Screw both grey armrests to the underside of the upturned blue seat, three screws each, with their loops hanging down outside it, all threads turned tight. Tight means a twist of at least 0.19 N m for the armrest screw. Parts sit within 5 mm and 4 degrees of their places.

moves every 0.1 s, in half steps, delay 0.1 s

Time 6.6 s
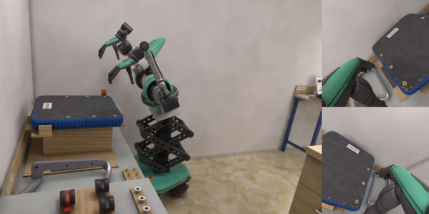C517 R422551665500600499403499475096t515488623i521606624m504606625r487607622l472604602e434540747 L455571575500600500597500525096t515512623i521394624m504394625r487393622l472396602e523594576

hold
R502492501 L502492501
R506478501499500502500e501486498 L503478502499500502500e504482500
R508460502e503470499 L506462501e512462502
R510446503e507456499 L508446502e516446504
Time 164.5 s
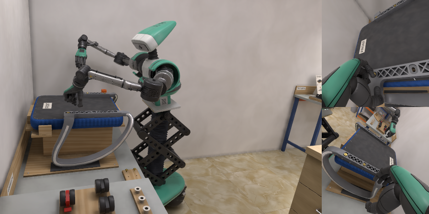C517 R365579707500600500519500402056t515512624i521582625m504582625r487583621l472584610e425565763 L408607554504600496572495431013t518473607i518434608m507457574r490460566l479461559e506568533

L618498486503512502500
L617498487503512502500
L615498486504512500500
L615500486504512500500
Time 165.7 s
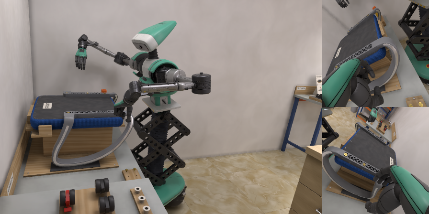C517 R365579707500600500519500402056t515512624i521582625m504582625r487583621l472584610e425565763 L470622545499600500559500419013t518473607i518434608m507457574r490460566l479461559e560557549

L561590481500500500500
L551594483
L539600483500500500500
L522606485
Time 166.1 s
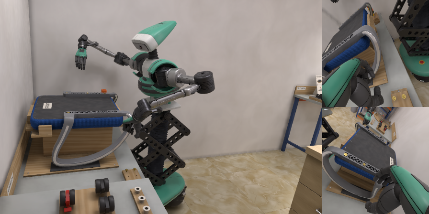C517 R365579707500600500519500402056t515512624i521582625m504582625r487583621l472584610e425565763 L482641542500600500559500419013t518473607i518434608m507457574r490460566l479461559e561557549

L511608488500500500500
L503604490
L502596492
L500574496
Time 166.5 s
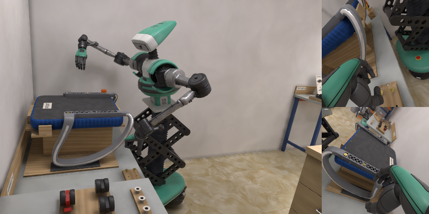C517 R365579707500600500519500402056t515512624i521582625m504582625r487583621l472584610e425565763 L485661540500600500559500419013t518473607i518434608m507457574r490460566l479461559e554560544

L501552498
L500528500
L500512500
hold
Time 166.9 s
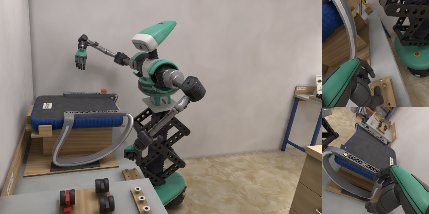C517 R365579707500600500519500402056t515512624i521582625m504582625r487583621l472584610e425565763 L485673539500600500559500419013t518473607i518434608m507457574r490460566l479461559e548564540

L500500500
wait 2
L500508500
L501518503502500501500
L501530503
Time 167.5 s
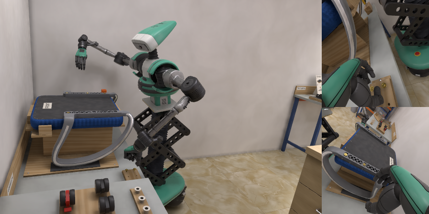C517 R365579707500600500519500402056t515512624i521582625m504582625r487583621l472584610e425565763 L485674539500600500559500419013t518473607i518434608m507457574r490460566l479461559e547564540

L502538501
L502536501500498500500
L502526501
L499516502
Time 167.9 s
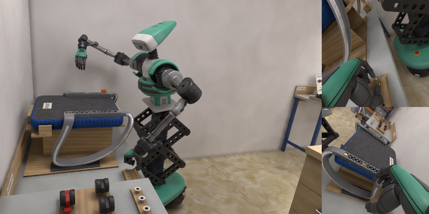C517 R365579707500600500519500402056t515512624i521582625m504582625r487583621l472584610e425565763 L485681539500600500559500420013t518473607i518434608m507457574r490460566l479461559e542567538

L500508500
L500504500
hold
hold
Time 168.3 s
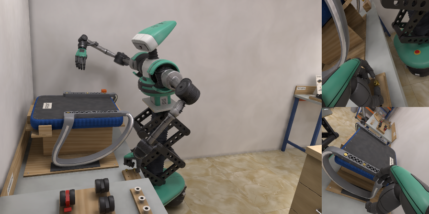C517 R365579707500600500519500402056t515512624i521582625m504582625r487583621l472584610e425565763 L485683539500600500559500420013t518473607i518434608m507457574r490460566l479461559e541568537

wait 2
Lt500497500i500503500
Lt500495500i501505500
hold
Lt500497500i501505500
Lt500498500i500505500
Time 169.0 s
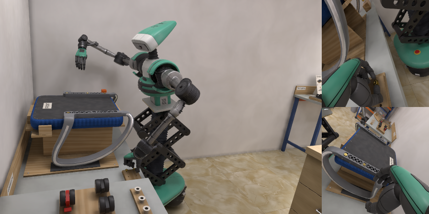C517 R365579707500600500519500402056t515512624i521582625m504582625r487583621l472584610e425565763 L485683539500600500559500420007t518469607i518438608m507457574r490460566l479461559e541568537

Lt500498500i500505500
Lt500502500i500501500
Lt500501499i500501499m500500499r500500499l500500499
L501500498t500500499m500500498r500500498l500500498
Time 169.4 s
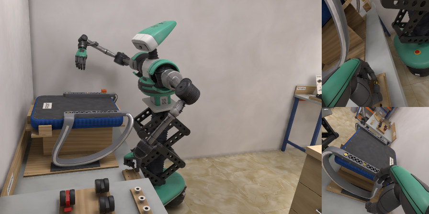C517 R365579707500600500519500402056t515512624i521582625m504582625r487583621l472584610e425565763 L485683539500600500559500420004t517468607i518441608m507457574r490460566l479461559e541568537

L501494498t500498499i500502499r500500497
L502488501m500500498
L502486501r500499498l500500499
L500490500
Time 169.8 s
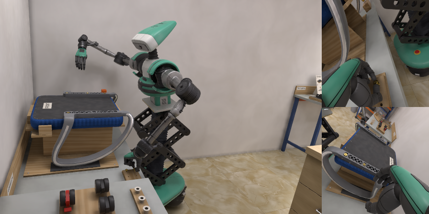C517 R365579707500600500519500402056t515512624i521582625m504582625r487583621l472584610e425565763 L485682539500600500559500420003t517468606i518442608m507457572r490460564l478461558e542567538

hold
hold
hold
L502494501
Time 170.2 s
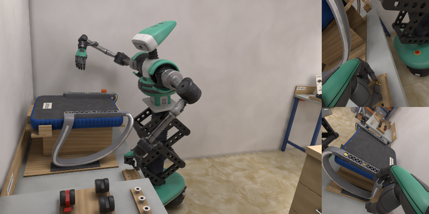C517 R365579707500600500519500402056t515512624i521582625m504582625r487583621l472584610e425565763 L485681539500600500559500420003t518468606i518442608m507457571r490459563l478461557e542567538

L502484501
L501462503500502500500
L501440503e542484519
L500416504500504500500
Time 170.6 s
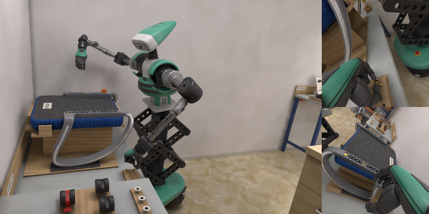C517 R365579707500600500519500402056t515512624i521582625m504582625r487583621l472584610e425565763 L485677539500600500559500419003t518468606i518442608m507457571r490459563l478461557e545566539

L499398506500504500500
L500390509500504500500
L500388509500504500500
L494388510501504498500
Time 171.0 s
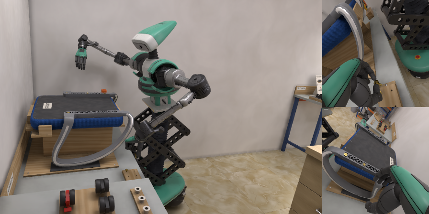C517 R365579707500600500519500402056t515512624i521582625m504582625r487583621l472584610e425565763 L485658541499600500557501418003t518468606i518442608m507457571r490459563l478461557e556560546

L486390513
L474392518
L465394522500498500500
L458396527
